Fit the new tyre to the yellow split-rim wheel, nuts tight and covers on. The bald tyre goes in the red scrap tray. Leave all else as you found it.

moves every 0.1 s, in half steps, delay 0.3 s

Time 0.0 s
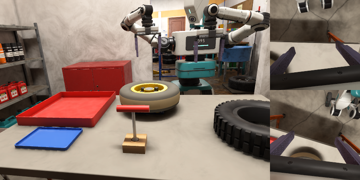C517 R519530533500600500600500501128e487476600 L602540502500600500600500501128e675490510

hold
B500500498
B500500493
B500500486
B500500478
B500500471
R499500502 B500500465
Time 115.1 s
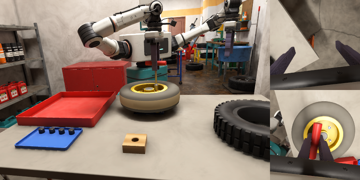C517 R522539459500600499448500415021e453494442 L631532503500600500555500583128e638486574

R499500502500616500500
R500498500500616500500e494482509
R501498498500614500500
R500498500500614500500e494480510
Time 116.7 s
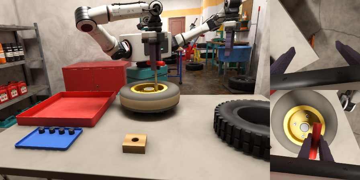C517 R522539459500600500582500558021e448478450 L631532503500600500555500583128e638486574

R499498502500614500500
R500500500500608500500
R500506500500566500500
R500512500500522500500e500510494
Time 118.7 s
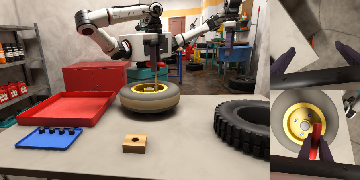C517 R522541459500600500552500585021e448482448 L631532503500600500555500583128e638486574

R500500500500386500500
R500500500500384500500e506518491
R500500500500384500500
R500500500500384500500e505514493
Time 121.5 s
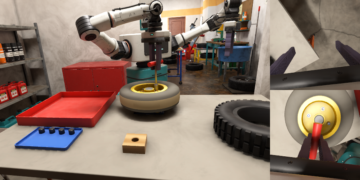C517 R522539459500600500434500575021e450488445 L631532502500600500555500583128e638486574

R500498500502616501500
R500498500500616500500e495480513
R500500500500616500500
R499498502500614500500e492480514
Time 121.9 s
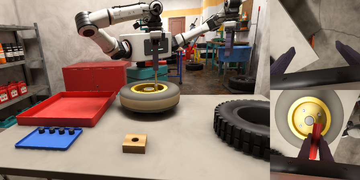C517 R522539459500600500528500596021e449483448 L631532503500600500555500583128e638486574

R499498502500614500500
R500500500500616500500
R500502500500616500500e496478516
R500500500500614500500
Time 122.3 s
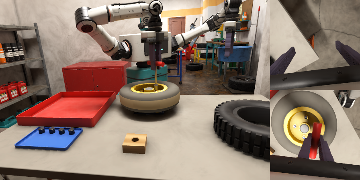C517 R522539459500600500592500539021e448478451 L631532503500600500555500583128e638486574

R500498500498614499500e497474518
R500500500498608499500
R500506500500566500500
R500512500500522500500
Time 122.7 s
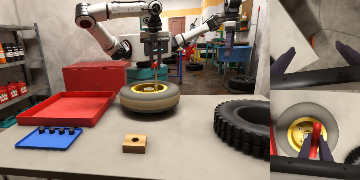C517 R522539459500600500593500463021e447475453 L631532503500600500555500583128e638486574

hold
hold
R500500500
R500494500
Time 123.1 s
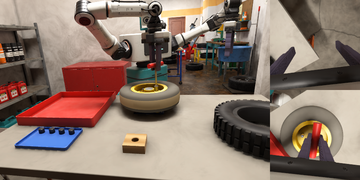C517 R522540459500600500571500429021e447472455 L631532503500600500555500583128e638486574

R498492499500496500500
R498494499
R498504499499498502500
R498512499
R498510499e501496503
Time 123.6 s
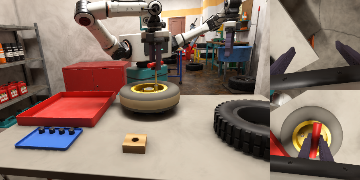C517 R522539459501600500572500430021e447472455 L631532503500600500555500583128e638486574

hold
hold
hold
R498500499
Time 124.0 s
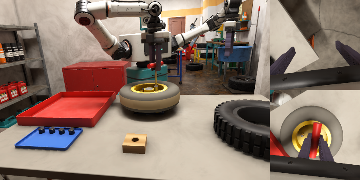C517 R522540459501600500572500431021e447472455 L631532503500600500555500583128e638486574

R498494499
R498492499
R497496501499502502500
R497504501
R498512499
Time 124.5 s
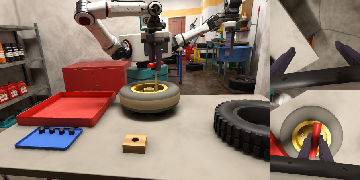C517 R522539459501600500572500431021e447472455 L631532503500600500555500583128e638486574

R498510499
hold
hold
R498500499
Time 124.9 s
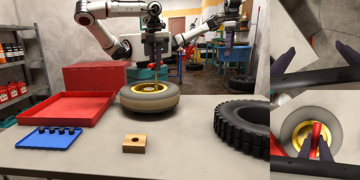C517 R522540459501600500571500430021e447472455 L631532503500600500555500583128e638486574

R498494499
R498492499499498502500
R498494499499496502500
R498504499499496502500
R498512499
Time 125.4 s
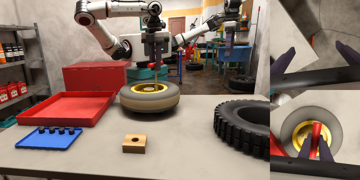C517 R522539459501600500572500430021e447472455 L631532503500600500555500583128e638486574

hold
hold
R498506499
hold
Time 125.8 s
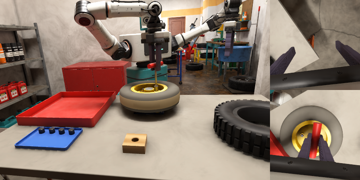C517 R522540459501600500573500432021e447472455 L631532503500600500555500583128e638486574

hold
R498500499
R498494499
R496492500499502502500
R496496500
R496506500498502504500
R497512501
hold
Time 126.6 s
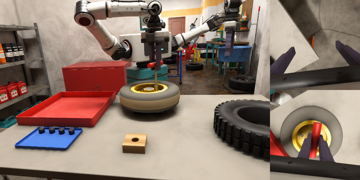C517 R522539459501600500573499431021e446472455 L631532503500600500555500583128e638486574

hold
hold
R496500498
R496494498
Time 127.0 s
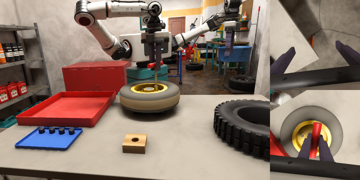C517 R522540459500600500572499431021e447472455 L631532503500600500555500583128e638486574

R496492498499502502500
R497496497499504502500
R499506497
R499512497498502504500
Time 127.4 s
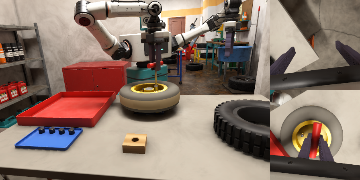C517 R522539459501600500572500430021e446472455 L631532503500600500555500583128e638486574

hold
hold
hold
R497500497
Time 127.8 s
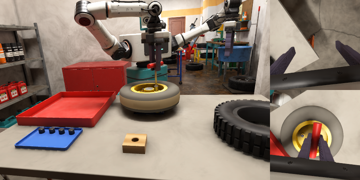C517 R522540459500600500571500429021e447472455 L631532503500600500555500583128e638486574

R496494498
R497492501497498501500
R498496504
R498504504498498504500e507490503
R499512502e506492502
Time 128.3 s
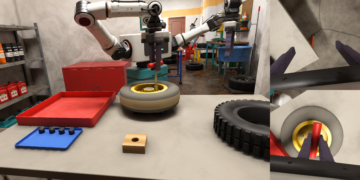C517 R522539459501600500571500430021e447472455 L631532503500600500555500583128e638486574

hold
hold
hold
R497500501
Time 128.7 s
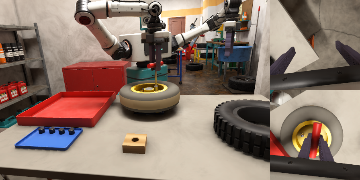C517 R522540459500600499572499430021e447471456 L631532503500600500555500583128e638486574

R497494501
R499492502502496501500
R499496502501494503500
R499506502501496503500
R499512502
hold
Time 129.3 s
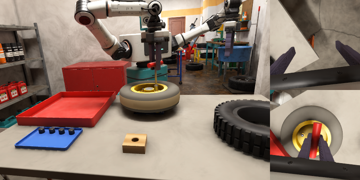C517 R522539459500600499573499432021e447471456 L631532503500600500555500583128e638486574

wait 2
R499500502
R497494501
R499492497502504501500
R498496495502508501500
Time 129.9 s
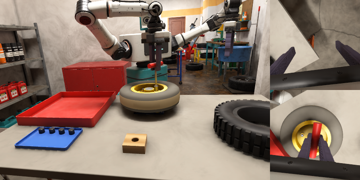C517 R522540459500600499574500433021e448471455 L631532503500600500555500583128e638486574

R498506495
R499512497
R499508497497502501500
hold
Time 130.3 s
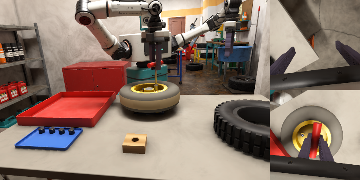C517 R522539459500600500572500431021e447472455 L631532503500600500555500583128e638486574

hold
R499500497
R499494497
R499492497497498501500
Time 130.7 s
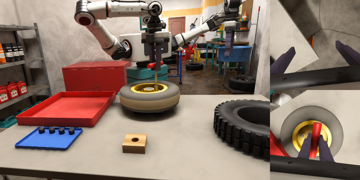C517 R522540459500600501571500430021e447472455 L631532503500600500555500583128e638486574

R499494497497496501500
R501504498
R501512498
hold
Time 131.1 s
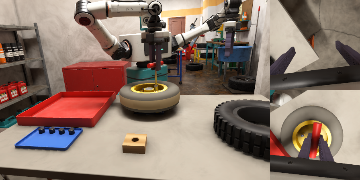C517 R522539459500600501572500430021e447472455 L631532503500600500555500583128e638486574

R499506497
hold
hold
R499500497
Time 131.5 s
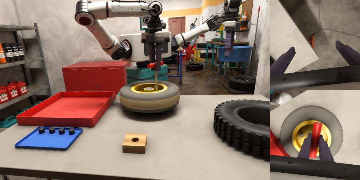C517 R522540459500600501572501431021e447472455 L631532503500600500555500583128e638486574

R499494497
R499492502
R500494504
R500504504
R501512503
R499510502502502501500
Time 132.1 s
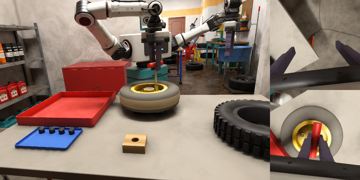C517 R522539459500600500572500431021e447472455 L631532503500600500555500583128e638486574

hold
hold
R499500502
R499494502
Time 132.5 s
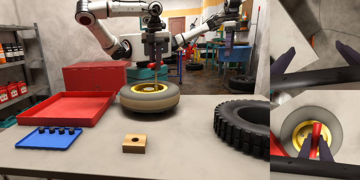C517 R522540459500600499572500430021e448472455 L631532503500600500555500583128e638486574

R499492502
R499496502
R499506502
R499512502e500498500
R499508502
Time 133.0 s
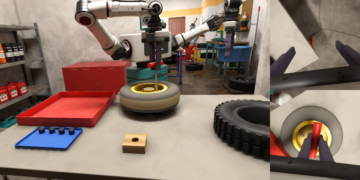C517 R522539459500600499572500430021e448472455 L631532503500600500555500583128e638486574

hold
hold
hold
R499500502
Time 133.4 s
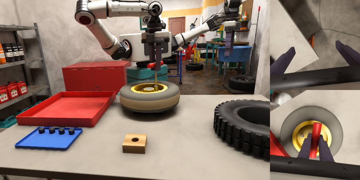C517 R522540459500600499572500430021e447471456 L631532503500600500555500583128e638486574

R499494502
R499492502
R501496503502502501500
R501504503
R499512502
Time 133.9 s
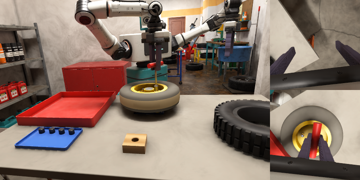C517 R522539459500600499572500430021e447471456 L631532502500600500555500583128e638486574

hold
hold
hold
R499500502
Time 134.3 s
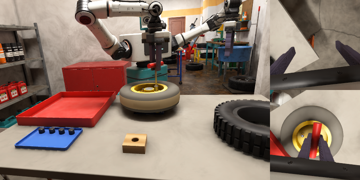C517 R522540459500600499571500430021e448471455 L631532503500600500555500583128e638486574

R499494502
R501492503
R501496503
R501506503
R499512502
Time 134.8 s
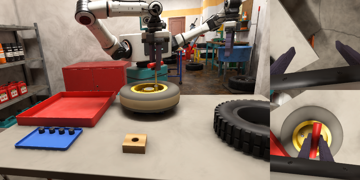C517 R522539459499600499571500430021e448471456 L631532502500600500555500583128e638486574

hold
hold
R501500503
R500494500
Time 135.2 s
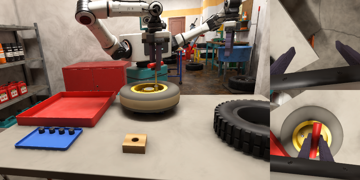C517 R522540459499600499571500430021e448471455 L631532503500600500555500583128e638486574

R501492498504498500500
R502496496
R502506496
R501510498
R500508500
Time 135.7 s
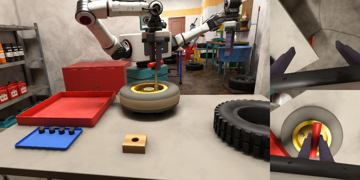C517 R522539459499600500571501430021e448471455 L631532503500600500555500583128e638486574

hold
hold
R501500498
R501494498
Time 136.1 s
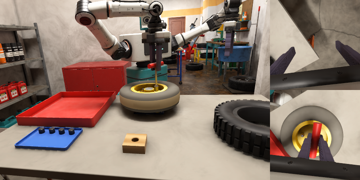C517 R522540459499600501572501430021e448472455 L631532503500600500555500583128e638486574

R500492500
R500496500498500499500
R500506500
R501510498
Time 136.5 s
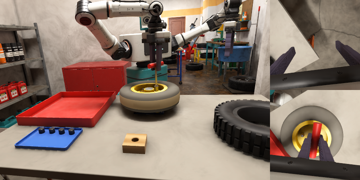C517 R523539459499600501572502430021e448472455 L631532503500600500555500583128e638486574

R501508498
hold
hold
R501500498
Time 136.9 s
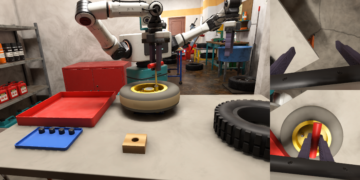C517 R522540459499600501572501430021e448472455 L631532503500600500555500583128e638486574

R501494498
R500492500
R502496501e497492507
R502506501
R501510498
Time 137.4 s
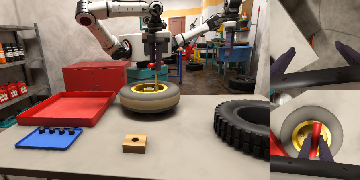C517 R523539459499600501572502430021e448472455 L631532503500600500555500583128e638486574

R501508498499500497500
hold
hold
hold
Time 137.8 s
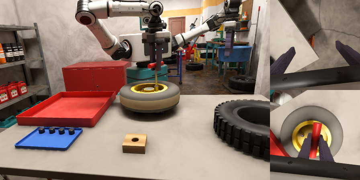C517 R523540459499600501572501430021e448471455 L631532503500600500555500583128e638486574

R500506500
R500506500498496499500
R498506499500482500500
R498506499500468500500
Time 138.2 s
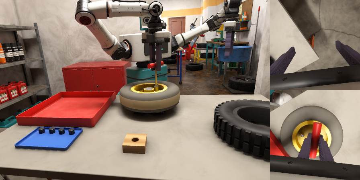C517 R522540459500600500572501430021e448471455 L631532503500600500555500583128e638486574

R498506499500462500500
R500506500500462500500
R500506500500460500500
R498506499500460500500
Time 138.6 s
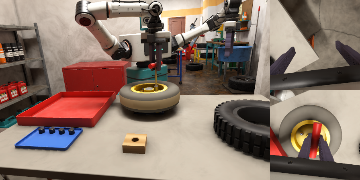C517 R522540459500600500584500446021e447473454 L631532503500600500555500583128e638486574

R498508499500460500500e498508495
R498508499500460500500e499504497
R500508500500460500500
R500508500500460500500
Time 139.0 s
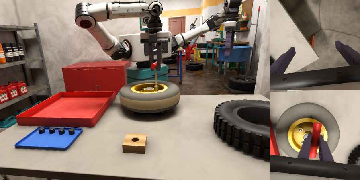C517 R522540459500600500596500473021e448475453 L631532503500600500555500583128e638486574

R500508500500462500500
R498508499500462500500
R498508499500460500500
R498508499500462500500
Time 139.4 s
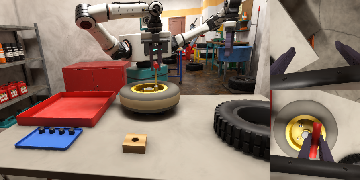C517 R522540459500600500600500499021e448476452 L631532503500600500555500583128e638486574

R500508500500476500500
hold
hold
R498500499
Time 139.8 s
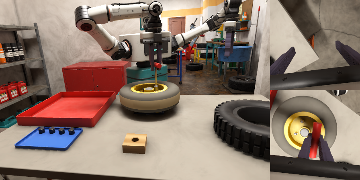C517 R522540459500600500596500527021e448478451 L631532503500600500555500583128e638486574

R498494499500504500500
R500492500500526500500e499488508
R500496500500544500500e501486509
R500504500500532500500
R500512500
